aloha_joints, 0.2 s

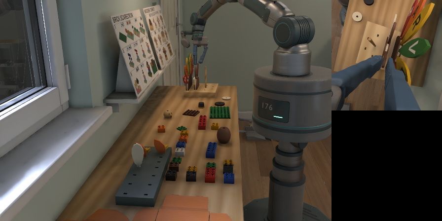R joints 104 60 59 12 73 36, -83 -661 167, 25 16 -96, 58 -82 1, 12. Torso joints 193. Base. Camera 1433 776 569, -63 -71 -31, -74 67 -4
[1.816, 1.051, 1.034, 0.211, 1.281, 0.625, 0.13, 0.193, 0.000, 0.000, 0.000]

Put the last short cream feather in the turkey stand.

[1.815, 1.023, 1.038, 0.209, 1.305, 0.630, 0.13, 0.193, 0.000, 0.000, 0.000]
